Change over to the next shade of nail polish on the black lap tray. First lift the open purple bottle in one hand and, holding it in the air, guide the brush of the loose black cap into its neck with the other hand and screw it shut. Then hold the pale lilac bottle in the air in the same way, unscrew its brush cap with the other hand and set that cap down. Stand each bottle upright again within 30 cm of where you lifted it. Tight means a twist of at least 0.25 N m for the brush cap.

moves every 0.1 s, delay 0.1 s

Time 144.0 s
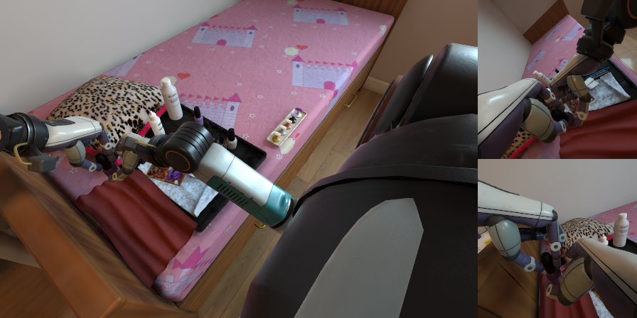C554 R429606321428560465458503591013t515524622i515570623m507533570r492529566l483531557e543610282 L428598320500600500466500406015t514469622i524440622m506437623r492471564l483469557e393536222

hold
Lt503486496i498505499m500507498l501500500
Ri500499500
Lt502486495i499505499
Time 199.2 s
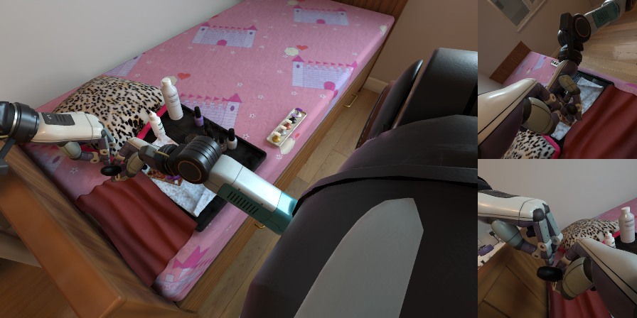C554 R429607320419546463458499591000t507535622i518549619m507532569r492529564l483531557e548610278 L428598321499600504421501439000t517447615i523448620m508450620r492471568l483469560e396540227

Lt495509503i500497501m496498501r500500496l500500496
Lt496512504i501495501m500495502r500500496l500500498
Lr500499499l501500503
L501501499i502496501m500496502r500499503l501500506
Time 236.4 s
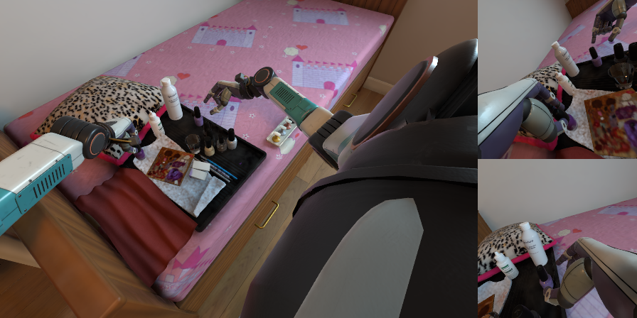C554 R474632404430563467458500591027t515516622i515579623m506536586r491532578l482532570e551588325 L423629357503599512513512402015t516468621i524438623m506437623r492472565l484469556e419559249

hold
hold
hold
hold
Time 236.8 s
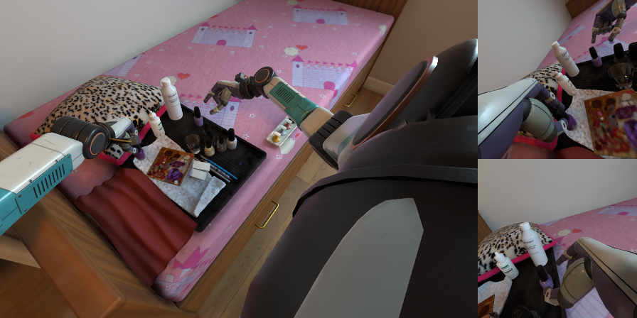C554 R474632404430563467458500591027t515516622i515579623m506536586r491532578l482532570e551588325 L423629357503599512513512402015t516468621i524438623m506437623r492472565l484469556e419559249

L500499500
L500499500
R500500500
L501499500
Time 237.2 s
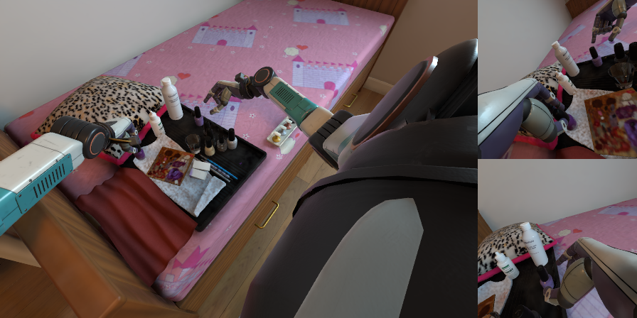C554 R475632404430563467458500591027t515516622i515579623m506536586r491532578l482532570e551588325 L423629357503599512513512402015t516468621i524438623m506437623r492472565l484469556e419559249

hold
hold
hold
L500500499
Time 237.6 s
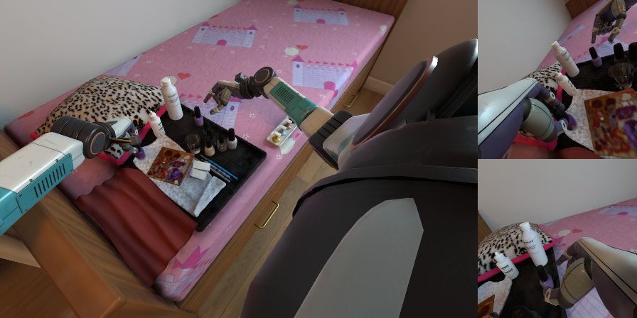C554 R475632404430563468458500591027t515516622i515579623m506536586r491532578l482532570e551588325 L423629357503599512513512402015t516468621i524438623m506437623r492472565l484469556e419559249

L499502499
L499504500e504507499
L500505500t500487495i499506498e506509499
L501505499e505507500
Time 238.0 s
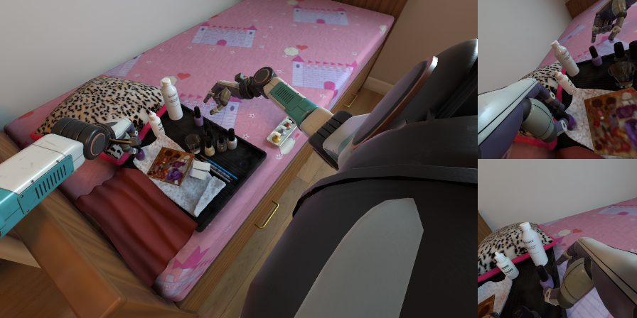C554 R474632404430563467458500591027t515516622i515579623m506536586r491532578l482532570e551588325 L423630357503599512513512402015t516468621i524438623m506437623r492472565l484469556e420560249

L501504500e503504500
L501504500500499500500
L500504500
R501499500 L500504499
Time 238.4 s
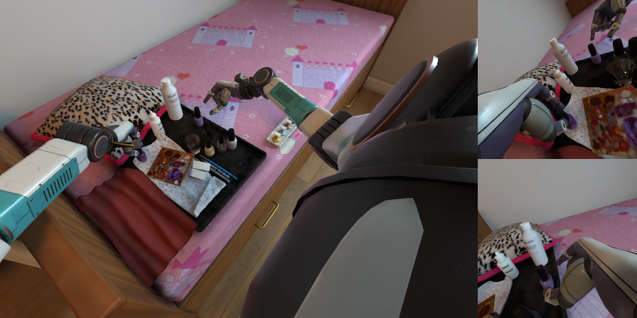C554 R474632404430563467458500591027t515516622i515579623m506536586r491532578l482532570e551588325 L423633357503599512514512402015t515467621i524438622m506437623r492472565l484469556e421563249

L501504499
L500504500
R500499500 L500504500
L500504499
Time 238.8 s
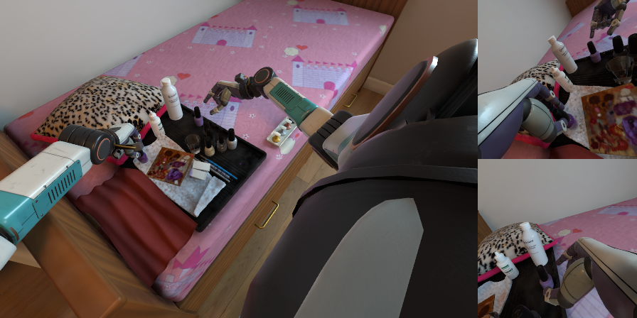C554 R474632404430563467458500591027t515516622i515579623m506536586r491532578l482532570e551588325 L423635357503599512514512402015t515467621i524438622m506437623r492472565l484469556e423564250

hold
hold
L500500499499500500500
hold
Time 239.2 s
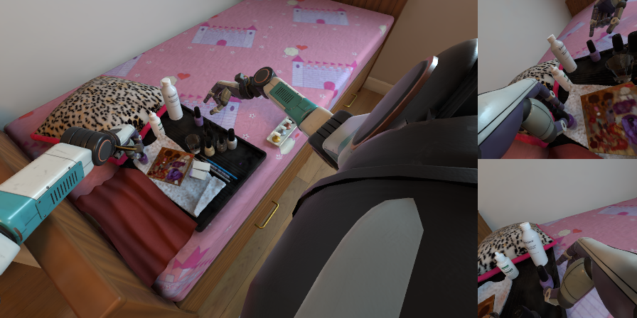C554 R474632404430563467458500591027t515516622i515579623m506536586r491532578l482532570e551588325 L423636357503599512514512402015t515467621i524438622m506437623r492472565l484469556e423564250

L500500500
hold
hold
hold
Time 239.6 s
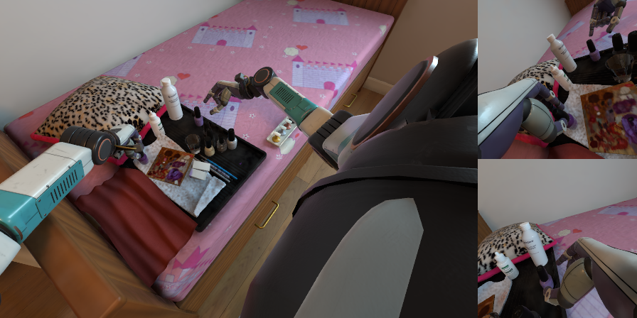C554 R474632404430563467458500591027t515516622i515579623m506536586r491532578l482532570e551588325 L423636357503599511514511402015t515467621i524438622m506437623r492472565l484469556e423564250

hold
hold
hold
hold
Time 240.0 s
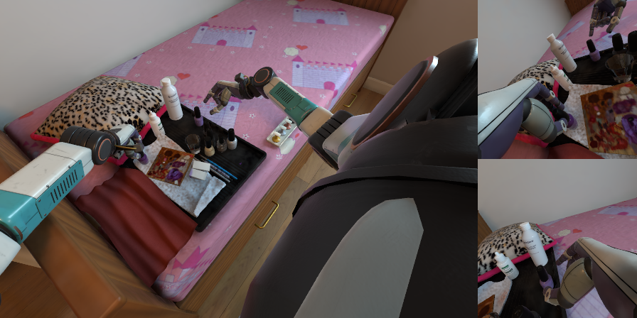C554 R474632404430563467458500591027t515516622i515579623m506536586r491532578l482532570e551588325 L423636357503599511514511402015t515467621i524438622m506437623r492472565l484469556e423564250

hold
hold
hold
hold
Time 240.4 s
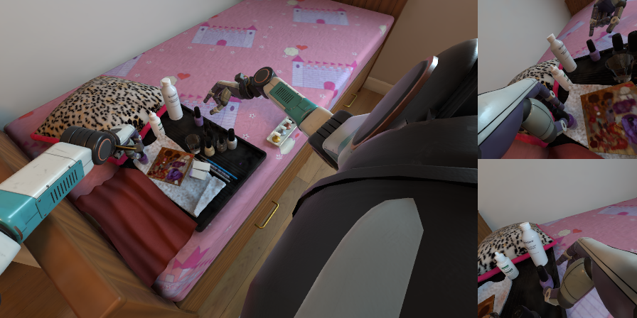C554 R474632404430563467458500591027t515516622i515579623m506536586r491532578l482532570e551588325 L423636357503599511514511402015t515467621i524438622m506437623r492472565l484469556e423564250

hold
hold
hold
hold
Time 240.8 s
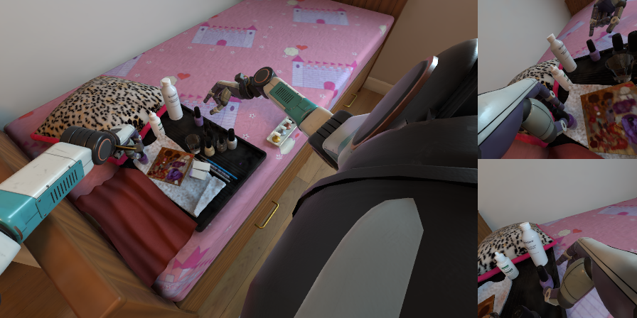C554 R474632404430563467458500591027t515516622i515579623m506536586r491532578l482532570e551588325 L423636357503599511514511402015t515467621i524438622m506437623r492472565l484469556e423564250

hold
hold
hold
hold
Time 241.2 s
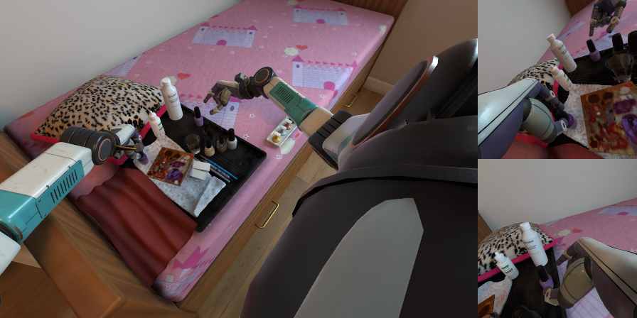C554 R474632404430563467458500591027t515516622i515579623m506536586r491532578l482532570e551588325 L423636357503599511514511402015t515467621i524438622m506437623r492472565l484469556e423564250

Lt501487495i498507498m501507497
Lt501485495i498509498m500508497
R500500500 L500500500t501488496i498507499m500506498
R499500500 L499500499
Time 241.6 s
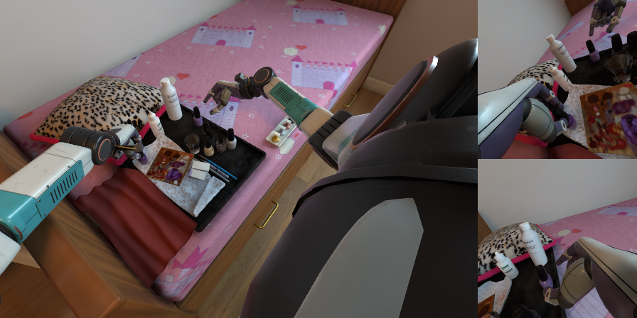C554 R474632404430563467458500591027t515516622i515579623m506536586r491532578l482532570e551588325 L423636357503599511514511402015t515467621i523438622m506437623r492472565l484469556e423564250

Lt501487495m500507497
Lt501488496i499507498m500507498
R500499500 Lt501486495i499507498
Lt501484494i499508498m500508497
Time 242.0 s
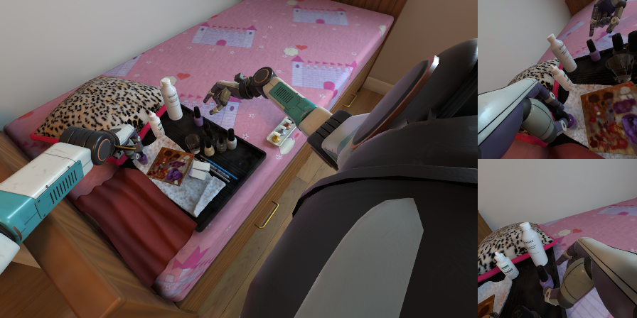C554 R474632405430563467458500591027t515516622i515579623m506536586r491532578l482532570e551588325 L423636357503599512514511402015t515468621i523438623m506437623r492472565l484469556e423564250

R501499500 L501500500t501482493i499509497m500509496
Li499510497m500510496
Lt501484495i499508498m500508497
Lt501488496i499506499m500506498
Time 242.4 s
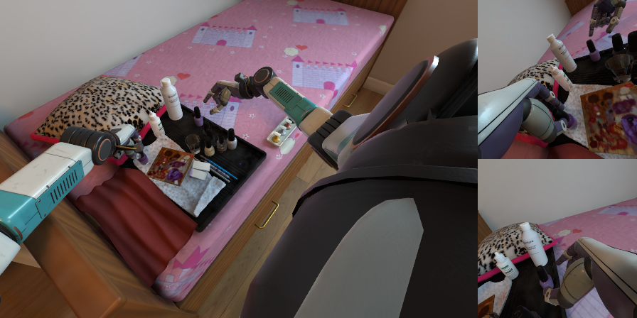C554 R474632405430563467458500591027t515516622i515579623m506536586r491532578l482532570e551588325 L423636357503599511514511402015t515467621i523438622m506437623r492472565l484469556e423564250

L500500500
Lt501487495i498507498m500507497
Lt501485494i498509497m500508496
Lt501482493m500509496
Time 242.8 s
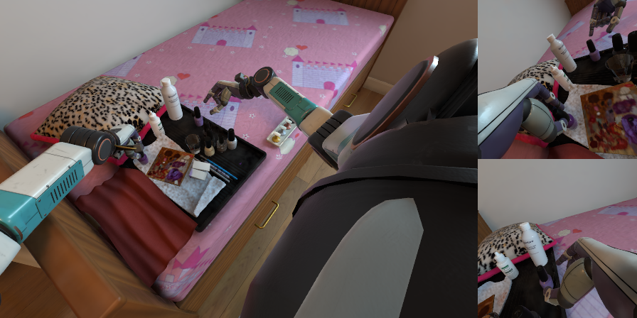C554 R474632405430563467458500591027t515516622i515579623m506536586r491532578l482532570e551588325 L423636357503599511514511402015t515467621i523438623m506437623r492472565l484469556e423564250

Lt501485494i499508498m500508497
Lt501488496i499506499m500506498
hold
Li499507498
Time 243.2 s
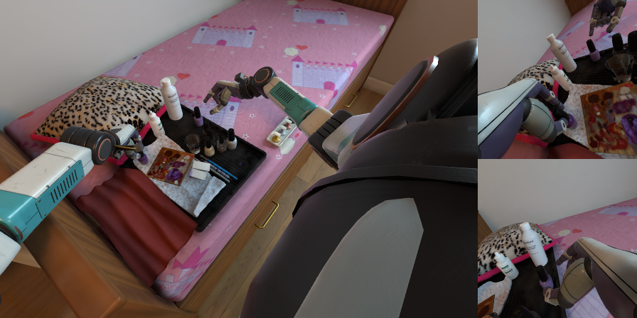C554 R474632405430563467458500591027t515516622i515579623m506536586r491532578l482532570e551588325 L423636357503599511514511402015t515467621i523437623m507436623r492472565l484469556e423564250

hold
hold
hold
hold
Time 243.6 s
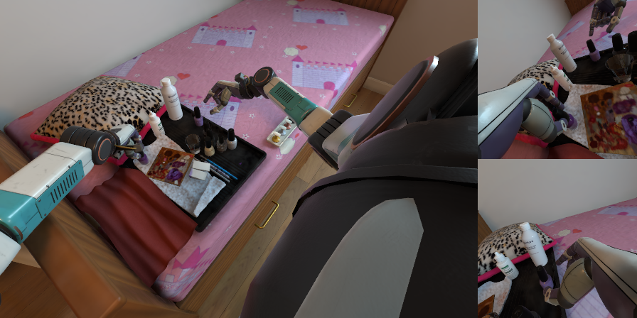C554 R474632405430563467458500591027t515516622i515579623m506536586r491532578l482532570e551588325 L423636357503599511514511402015t515467621i524438622m507436623r492472565l484469556e423564250

Lt501487495m500507497
hold
Lt501488496
R501500500
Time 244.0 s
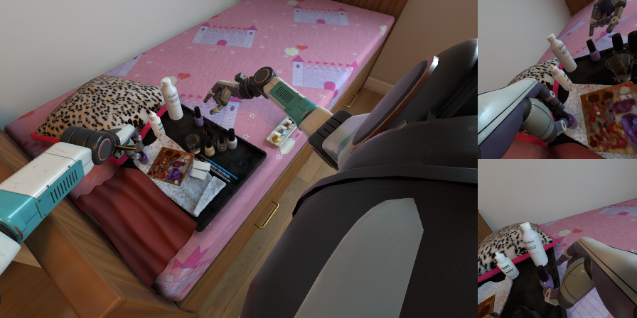C554 R474632405430563467458500591027t515516622i515579623m506536586r491532578l482532570e551588325 L423636357503599511514511402015t515467621i524438622m507436623r492472565l484469556e423564250

L501500500
hold
hold
hold
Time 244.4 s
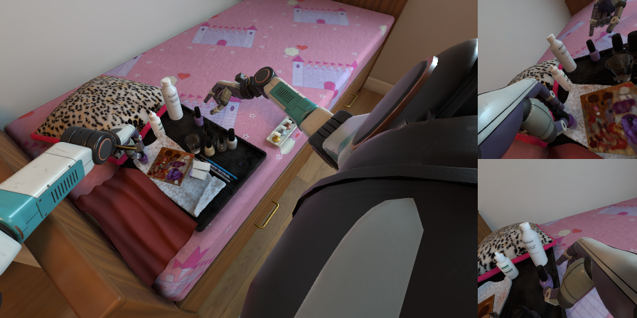C554 R475632405430563468458500591027t515516622i515579623m506536586r491532578l482532570e551588325 L423636357503599511514511402015t516467621i524438622m507436623r492472565l484469556e423564250

hold
L499500499
L499501499
L500503500
